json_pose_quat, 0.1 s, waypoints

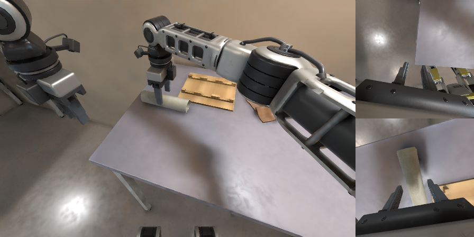R 540 51 51, 0 0 -100, 95 -32 0, 65. L 361 245 132, 0 0 -100, -45 -89 0, 33. Base. Head 0 49. Camera 118 0 397, 66 0 -75, 0 -100 0
{"right": {"position": [0.540, 0.051, 0.051], "rotation": [0.002, 0.814, 0.582, 0.001], "gripper": 0.065}, "left": {"position": [0.361, 0.245, 0.132], "rotation": [0.000, -0.973, 0.231, 0.001], "gripper": 0.033}, "base": [0.000, 0.000, 0.000], "head": [-0.002, 0.850]}

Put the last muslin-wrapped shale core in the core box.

{"right": {"position": [0.541, 0.050, 0.038], "rotation": [0.002, 0.816, 0.577, 0.001]}, "head": [-0.007, 0.849]}
